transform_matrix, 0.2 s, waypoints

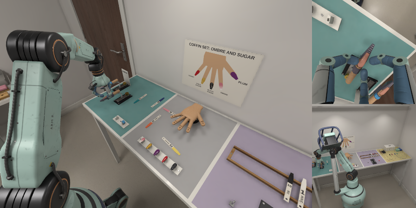R 366 392 934, -2 -3 -100, -1 100 -3, 28, tips 0 -22 132, 19 11 133, -19 11 132. Base. Camera 116 -322 1449, 51 55 -66, 70 -71 -6
matrix: -1.000 -0.010 -0.016 0.366 -0.010 0.999 -0.031 0.392 0.017 -0.031 -0.999 0.934; gripper: 0.028; thumb: 0.000 -0.022 0.132; index: 0.019 0.011 0.133; middle: -0.019 0.011 0.132
base: 0.000 0.000 0.000

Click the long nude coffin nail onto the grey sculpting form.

matrix: -1.000 -0.013 -0.014 0.366 -0.013 0.999 -0.033 0.392 0.015 -0.033 -0.999 0.950; gripper: 0.030; thumb: 0.000 -0.023 0.132; index: 0.020 0.011 0.132; middle: -0.020 0.012 0.132
